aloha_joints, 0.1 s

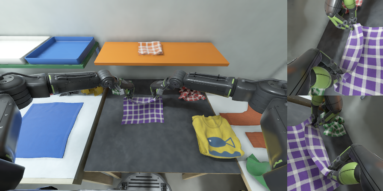R joints 82 33 -101 88 72 -40 19, 551 -64 87, -1 0 -100, 71 70 -1, 0, tips 15 40 125, 24 50 126, 9 51 126, -10 43 56, -22 41 51. L joints 86 37 -107 90 78 -35 13, 549 99 85, -1 1 -100, -70 72 1, 0, tips 16 -42 125, 25 -53 126, 4 -48 126, -10 -43 56, -22 -42 51. Torso joints 464. Base. Camera 103 2 610, 66 1 -75, 2 -100 0
[1.504, 0.642, -1.859, 1.562, 1.368, -0.617, 0.231, 0.00, 0.016, -0.042, 0.125, 0.025, -0.053, 0.126, 0.004, -0.048, 0.126, -0.010, -0.043, 0.056, -0.022, -0.042, 0.051, 1.439, 0.572, -1.757, 1.544, 1.259, -0.691, 0.334, 0.00, 0.015, 0.040, 0.125, 0.024, 0.050, 0.126, 0.009, 0.051, 0.126, -0.010, 0.043, 0.056, -0.022, 0.041, 0.051, 0.464, 0.000, 0.000, 0.000]

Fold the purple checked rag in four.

[1.516, 0.653, -1.870, 1.625, 1.319, -0.661, 0.313, 0.00, 0.017, -0.062, 0.117, 0.021, -0.041, 0.121, 0.005, -0.039, 0.121, -0.010, -0.043, 0.056, -0.021, -0.042, 0.051, 1.447, 0.582, -1.765, 1.596, 1.245, -0.734, 0.368, 0.00, 0.017, 0.061, 0.116, 0.021, 0.040, 0.122, 0.006, 0.040, 0.120, -0.010, 0.043, 0.056, -0.021, 0.041, 0.051, 0.464, 0.000, 0.000, 0.000]
